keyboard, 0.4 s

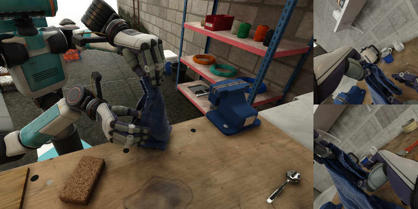R -24 284 312, 99 15 1, 2 -9 -100, 45, tips 15 17 122, 21 78 123, 4 78 123, -12 79 120, -27 78 107. L -5 176 334, 40 85 -33, -66 52 54, 0, tips 16 -39 123, 22 -53 120, 3 -49 124, -13 -47 119, -28 -50 106. Camera 566, 1 58 82, 100 -2 0

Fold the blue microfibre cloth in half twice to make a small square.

R> s1
